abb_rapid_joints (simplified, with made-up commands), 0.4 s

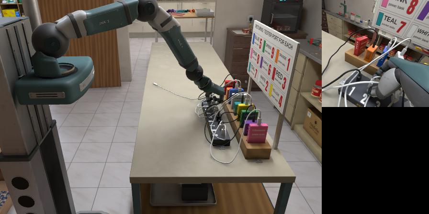R joints -25 69 78 -9 33, 675 319 59, 0 36 -93, 100 -2 0, 15, tips 15 26 124, 15 68 126, 6 43 74. Torso joints 800. Base. Camera 421 -872 639, -1 89 -45, 100 0 -1
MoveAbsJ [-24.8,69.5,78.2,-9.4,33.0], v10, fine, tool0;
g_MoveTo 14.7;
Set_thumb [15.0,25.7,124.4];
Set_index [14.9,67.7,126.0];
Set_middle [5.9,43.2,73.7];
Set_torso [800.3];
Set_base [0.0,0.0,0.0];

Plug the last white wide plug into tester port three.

MoveAbsJ [-24.9,69.6,78.2,-9.4,33.1], v10, fine, tool0;
g_MoveTo 5.5;
Set_thumb [15.1,28.0,124.4];
Set_index [16.0,56.3,125.1];
Set_middle [5.5,43.3,74.7];
